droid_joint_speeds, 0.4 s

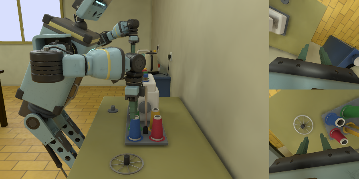R joints 118 83 -94 119 -91 88 -132, 399 -421 189, 0 0 -100, 20 98 0, 40. L joints 129 76 -77 115 -76 111 -126, 395 401 347, 0 0 -100, -22 98 0, 38. Torso joints 415. Base. Camera 395 -1240 517, 1 96 -27, 100 -1 0

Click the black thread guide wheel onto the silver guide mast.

[-0.36, 0.26, -0.18, -0.21, -0.21, -0.49, -0.25, 0.64, 0.00, 0.00, 0.00, 0.00, 0.00, 0.00, 0.00, 0.66, 0.000, 0.000, 0.000, 0.000]
